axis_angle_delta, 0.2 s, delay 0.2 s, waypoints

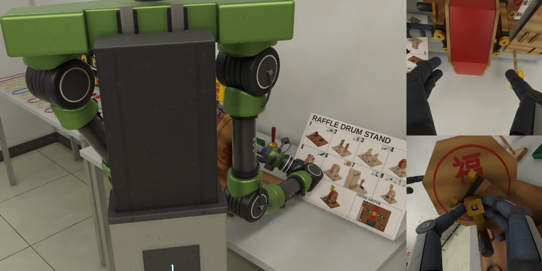R 450 -313 169, 82 57 -4, 34 -55 -76, 23, tips 0 -20 143, 12 20 147, -12 20 147. L 513 -180 307, 39 -54 -74, 81 59 0, 108, tips 0 63 145, 12 -62 147, -12 -62 147. Base. Camera -967 10 905, 90 -10 -43, -13 -99 -3

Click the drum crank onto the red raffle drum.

right position: -0.8 -0.7 0.0; rotation: 0.69 0.71 -0.12 0.4; gripper: 4.5; thumb: 0.0 -1.4 0.2; index: 0.0 0.8 0.0; middle: 0.0 1.0 -0.1
left position: 0.0 0.0 0.0; rotation: 0.94 0.05 -0.34 0.6; gripper: 10.8; index: 0.0 -0.1 0.0; middle: 0.0 0.0 0.0
base: 0.0 0.0 0.0
